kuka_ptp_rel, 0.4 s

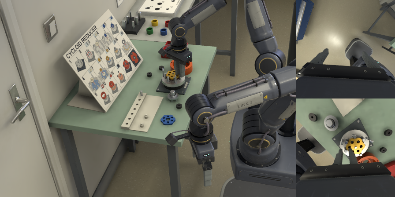R joints 6 24 21 104 -31 62 -30, 437 -183 75, 0 1 -100, 86 -51 0, 19. L joints 7 -21 -27 105 -26 84 -4, 202 461 200, 0 0 -100, 47 -88 0, 110. Torso joints 405. Base. Camera -10 1367 1186, 29 -74 -61, -95 -30 -9

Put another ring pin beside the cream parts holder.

R: PTP_REL {A1 0.05, A2 0.38, A3 -0.18, A4 0.24, A5 -0.27, A6 -0.59, A7 0.16}
